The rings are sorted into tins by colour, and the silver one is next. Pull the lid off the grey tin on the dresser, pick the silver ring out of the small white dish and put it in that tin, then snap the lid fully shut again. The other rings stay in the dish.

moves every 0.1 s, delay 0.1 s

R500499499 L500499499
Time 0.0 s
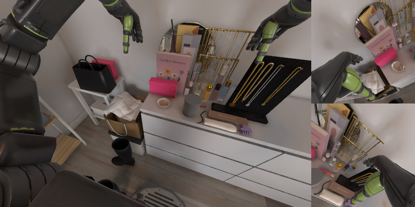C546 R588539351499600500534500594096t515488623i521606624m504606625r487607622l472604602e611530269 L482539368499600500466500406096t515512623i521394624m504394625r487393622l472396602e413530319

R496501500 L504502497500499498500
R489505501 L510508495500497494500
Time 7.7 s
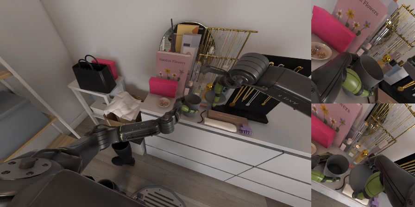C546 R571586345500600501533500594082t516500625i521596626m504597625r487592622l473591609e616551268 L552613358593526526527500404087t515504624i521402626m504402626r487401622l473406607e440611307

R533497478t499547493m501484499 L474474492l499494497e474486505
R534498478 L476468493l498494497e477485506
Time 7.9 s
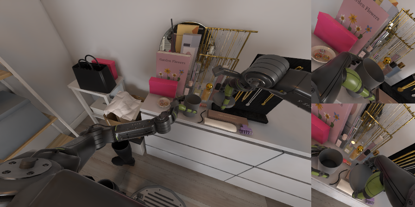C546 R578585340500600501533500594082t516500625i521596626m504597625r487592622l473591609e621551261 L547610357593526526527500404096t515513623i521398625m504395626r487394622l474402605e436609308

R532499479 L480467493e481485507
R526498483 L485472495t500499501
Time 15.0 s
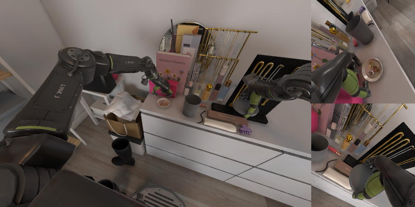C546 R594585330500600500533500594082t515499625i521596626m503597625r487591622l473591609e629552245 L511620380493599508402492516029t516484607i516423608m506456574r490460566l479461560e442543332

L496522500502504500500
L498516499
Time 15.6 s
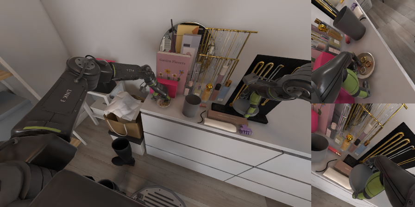C546 R594585330500600500533500594082t515499625i521596626m503597625r487591622l473591609e629552245 L509630380493599510403491521029t516484607i516423607m506456574r490460566l479461560e443550333

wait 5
L499499499
L497499499
L495499500
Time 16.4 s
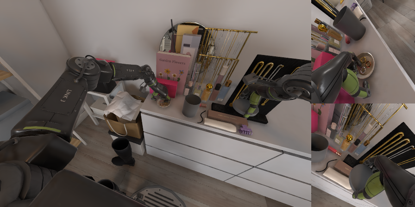C546 R594585330500600500533500594082t515499625i521596626m503597625r487591622l473591609e629552245 L509630380493599510403491521029t516484607i516423607m506456574r490460566l479461560e443550333

L494499500
L494499500
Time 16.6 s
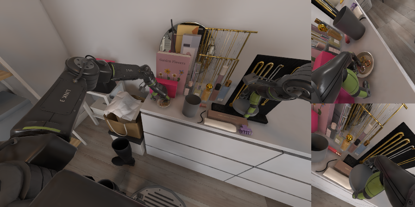C546 R594585330500600500533500594082t515499625i521596626m503597625r487591622l473591609e629552245 L508630380493599510403491521029t516484607i516423607m506456574r490460566l479461560e442550333

L495499501
L495499501
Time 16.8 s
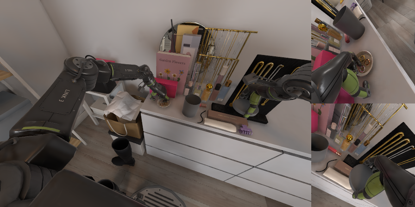C546 R594585330500600500533500594082t515499625i521596626m503597625r487591622l473591609e629552245 L507630380493599510403491521029t516484607i516423607m506456574r490460566l479461560e441550333

L494499500
L494499500
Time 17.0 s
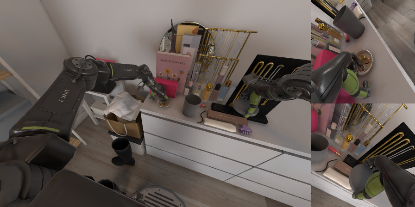C546 R594585330500600500533500594082t515499625i521596626m503597625r487591622l473591609e629552245 L506630381493599510403491521029t516484607i516423607m506456574r490460566l479461560e441550333

hold
hold
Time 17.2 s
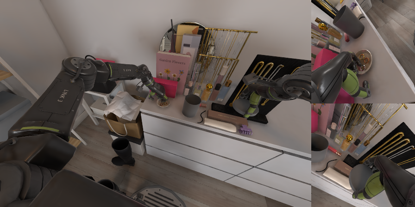C546 R594585330500600500533500594082t515499625i521596626m503597625r487591622l473591609e629552245 L505630381493599510403491521029t516484607i516422608m506456574r490460566l479461560e440550332

hold
L499499499
L496499500
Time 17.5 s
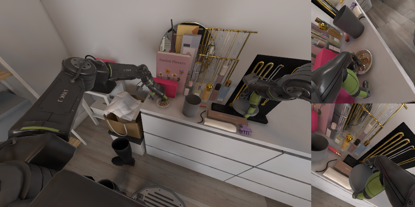C546 R594585330500600500533500594082t515499625i521596626m503597625r487591622l473591609e629552245 L505630381493599510403491521029t516484607i516422608m506456574r490460566l479461560e440550332

L495500500
L495499500
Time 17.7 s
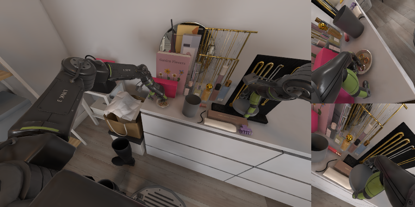C546 R594585330500600500533500594082t515499625i521596626m503597625r487591622l473591609e629552245 L504630381493599510403491521029t516484607i516422608m506456574r490460566l479461560e439550332

hold
hold
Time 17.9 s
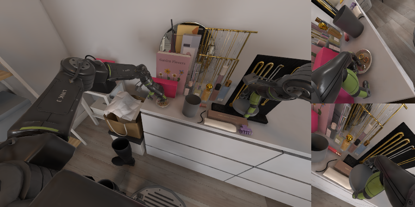C546 R594585330500600500533500594082t515499625i521596626m503597625r487591622l473591609e629552245 L503630381493599510403491521029t516484607i516422608m506456574r490460566l479461560e439550332

hold
hold
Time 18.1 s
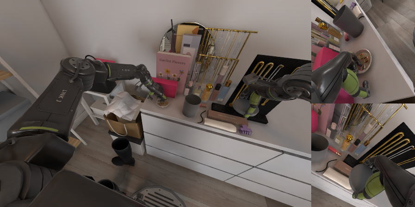C546 R594585330500600500533500594082t515499625i521596626m503597625r487591622l473591609e629552245 L503630381493599510403491521029t516484607i516422608m506456574r490460566l479461560e439550332

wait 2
L498499498
L496499497501500502500
L495499497501500503500
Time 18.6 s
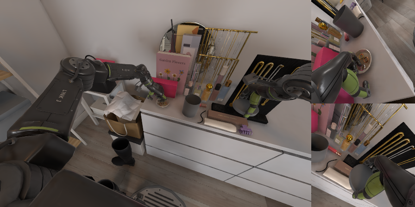C546 R594585330500600500533500594082t515499625i521596626m503597625r487591622l473591609e629552245 L503630381493599510403491521029t516484607i516423608m506456574r490460566l479461560e438550332

L496499497501500504500
L496499497501499504500
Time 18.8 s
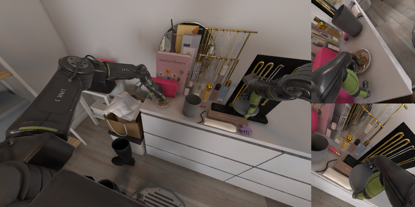C546 R594585330500600500533500594082t515499625i521596626m503597625r487591622l473591609e629552245 L502629381491599511403489521029t516484607i516423608m506456574r490460566l479461560e438548332

L497499499501499504500
L497499500500500503500
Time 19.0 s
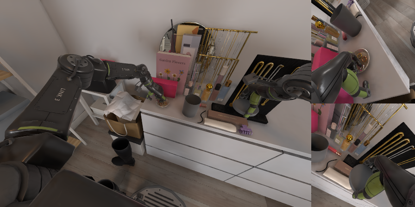C546 R594585330500600500533500594082t515499625i521596626m503597625r487591622l473591609e629552245 L501629380488599512403486521029t516484607i516423607m506456574r490460566l479461560e438547332

hold
hold
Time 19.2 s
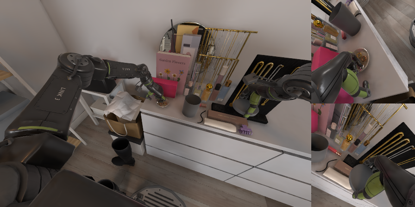C546 R594585330500600500533500594082t515499625i521596626m503597625r487591622l473591609e629552245 L501629381486598512404483520029t516484607i516423607m506456574r490460566l479461560e439546332

hold
L501499496500500498500
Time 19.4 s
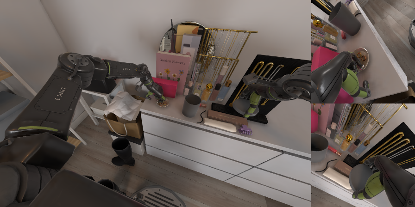C546 R594585330500600500533500594082t515499625i521596626m503597625r487591622l473591609e629552245 L500629380485598512404483521029t516484607i516423607m506456574r490460566l479461560e439546332

L502498494500500496500t500497499i500503500
L502497495499500496500t500496499m500500499r500500499l500500499
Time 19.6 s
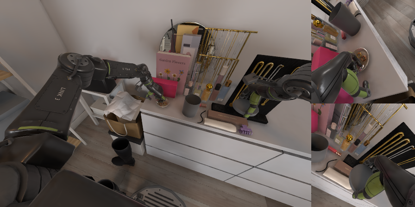C546 R594585330500600500533500594082t515499625i521596626m503597625r487591622l473591609e629552245 L501629380486598512403484521029t516484607i516423607m506456574r490460566l479461560e439546332

L502496498499500496500t500496499m500500497r500500497l500500498
L502497499499501495500t500497499i500502499l501500497
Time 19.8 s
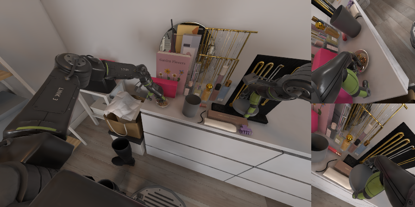C546 R594585330500600500533500594082t515499625i521596626m503597625r487591622l473591609e629552245 L501629379489599511403487521026t516482607i516425608m506456574r490460566l479461560e437547332

L502498499500501495500t501497500i501505500m500500501r500500501l500500501
L502499500500500497500
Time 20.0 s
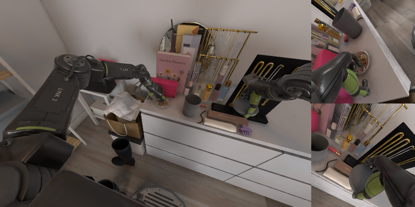C546 R594585330500600500533500594082t515499625i521596626m503597625r487591622l473591609e629552245 L502628379493599510403491522024t516480606i516426607m506456572r490460564l479461558e436548332

L502499500500500498500l500500502
Lt500498500m500500501
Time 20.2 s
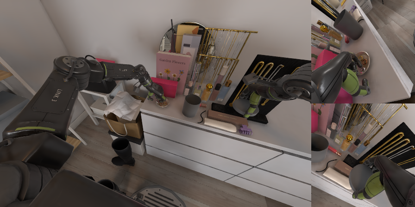C546 R594585330500600500533500594082t515499625i521596626m503597625r487591622l473591609e629552245 L503628379496599510403493522020t517478606i517429607m506456573r490460565l478461559e436549332

L500499500t500499500
Li500503499m500500499r500500499l500500499
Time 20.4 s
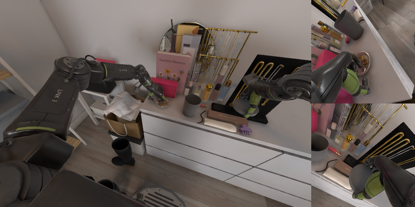C546 R594585330500600500533500594082t515499625i521596626m503597625r487591622l473591609e629552245 L503629379497599510403494522019t517477606i517430607m506456574r490460566l479461560e436549332

L500499499t500497500i500503500m500500501r499500500l501500500
Lt500499500i500502500m500500499r500500499
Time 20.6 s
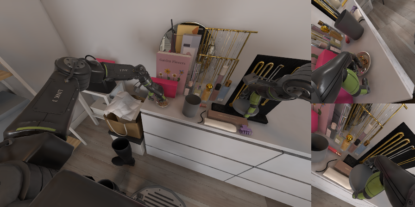C546 R594585330500600500533500594082t515499625i521596626m503597625r487591622l473591609e629552245 L503629379497599510403494522018t517476606i517431607m506456574r490460566l479461559e436549332

Lt500498499i500501500m500500498r500500498l500499498
Lt500501500m500500501r501500500l500500501
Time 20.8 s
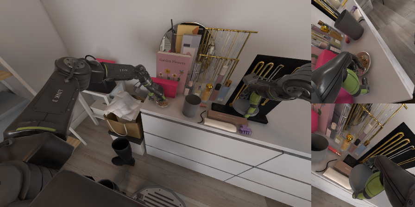C546 R594585330500600500533500594082t515499625i521596626m503597625r487591622l473591609e629552245 L503629379497599510403494522015t517475606i517433607m506456573r490460565l479461559e436549332

Lt500499500i500502500m500500499r500500499l500500499
Li500501500m500500501r500500501l500500501
Lt500498500i500502500m500500498r500500499l500500499
Rt500546494i499473500m501484499r502493501 Lt500496500i500503500m500500501r500500501l500500501
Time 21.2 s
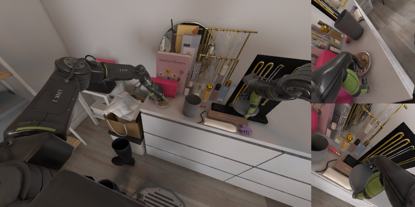C546 R594585330500600500533500594082t515499625i521596626m503597625r487591622l473591609e629552245 L503629379497599510403494522014t517474606i517434607m506457573r490460565l478461559e436549332

Lt500498500i500501500
Lt500498500i500502500m500500499r500500499l501500499
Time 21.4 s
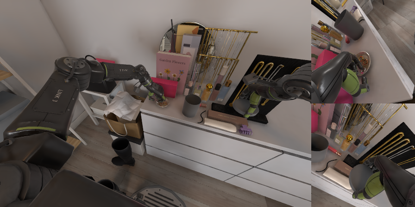C546 R594585330500600500533500594082t514499625i521596626m504597625r487591622l473591609e629552245 L503629379497599510403494522011t517472606i518435607m506457573r490460565l478461559e436549332

Rr501494500 Lt500501500i500501500m500500501r500500501l501500500
Lt500499499i500502499m500500499r500500499l500500499
Lt501500500i500501500m500500502r500500501l500500501
